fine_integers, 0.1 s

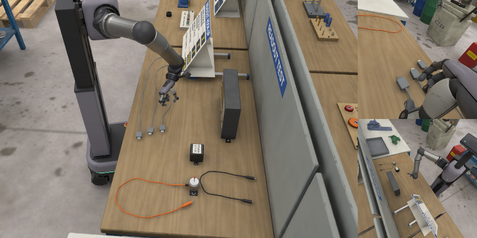R 323 -399 105, 19 -42 -89, -91 -41 0, 24, tips 13 14 91, 14 65 92, 5 37 62, -8 34 56. Base. Camera 189 -1521 1135, 11 70 -71, 99 -15 0
32316,-39878,10536,23748,-15322,5715,2423,1302,1385,9073,1359,6486,9171,493,3651,6211,-813,3367,5556,0,0,0

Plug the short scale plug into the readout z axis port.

26631,-41673,7435,20866,-19484,3471,2429,1297,1381,9073,1311,6481,9176,495,3652,6221,-812,3367,5564,-1,0,0
